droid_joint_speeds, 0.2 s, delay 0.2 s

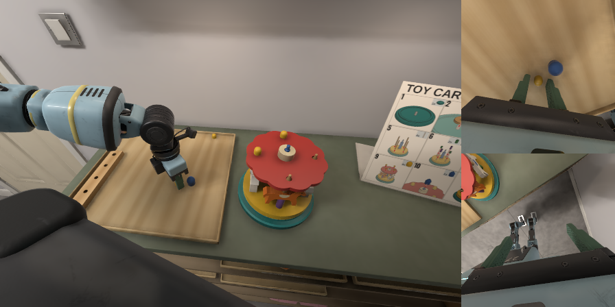R joints 143 55 -69 124 -48 115 -99, 300 -246 364, 0 0 -100, 0 -100 0, 110. L joints 126 62 -119 119 86 -72 27, 421 312 27, 0 0 -100, -49 -87 0, 33. Torso joints 429. Base. Head 23 46. Camera 176 31 490, 64 27 -72, 39 -92 0

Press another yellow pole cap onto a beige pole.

[0.00, 0.00, 0.00, 0.00, 0.00, 0.00, 0.00, 0.00, -0.01, 0.00, 0.00, -0.01, 0.00, 0.00, 0.00, 0.70, 0.000, 0.000, 0.000, 0.00, 0.00, 0.00]
